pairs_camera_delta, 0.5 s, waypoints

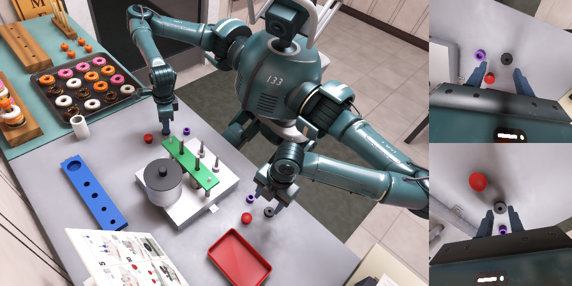R -173 -63 985, -9 64 76, -24 -76 61, 32. L 152 168 797, -8 63 77, 72 57 -39, 58. Base. Camera 771, 8 -64 -76

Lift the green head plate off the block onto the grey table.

R: position x=-2 y=-44 z=-50 rotation rx=-1.4 ry=+9.8 rz=+12.0 | L: position x=-60 y=-55 z=-32 rotation rx=-2.9 ry=+21.3 rz=+25.0 | base forward=+0 left=+0 turn_left=+0.0
